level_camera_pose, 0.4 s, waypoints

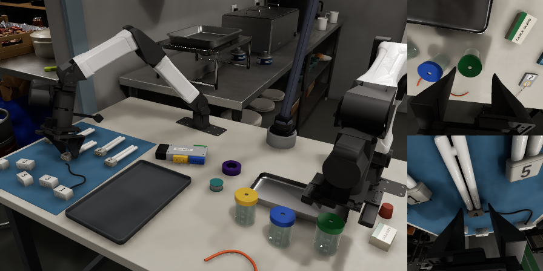R -414 547 920, -17 93 -31, 87 -1 -48, 52. L 287 456 547, -2 100 2, 84 2 -54, 75. Camera 565, 1 46 89, 100 -1 0
R396637480483593469587499452052 L572614387498600502584502446075

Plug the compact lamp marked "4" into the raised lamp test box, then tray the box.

R396637480483593468588500452041
